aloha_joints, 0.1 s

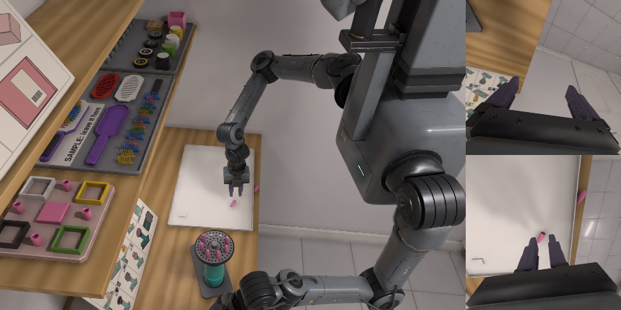R joints 58 56 -99 106 -61 -26 47, 343 -294 66, -2 -2 -100, -100 3 1, 24. L joints -5 0 6 120 5 -86 -10, 478 301 204, 47 6 -88, -2 100 6, 94. Torso joints 722. Base. Camera 515 698 1175, -11 -73 -67, -99 12 4
[-0.089, 0.001, 0.100, 2.090, 0.080, -1.502, -0.176, 1.00, 1.017, 0.972, -1.720, 1.849, -1.068, -0.455, 0.820, 0.25, 0.722, 0.000, 0.000, 0.000]

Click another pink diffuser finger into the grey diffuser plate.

[-0.090, 0.000, 0.100, 2.090, 0.080, -1.501, -0.176, 1.00, 1.070, 0.945, -1.784, 1.839, -1.067, -0.438, 0.521, 0.25, 0.723, 0.000, 0.000, 0.000]
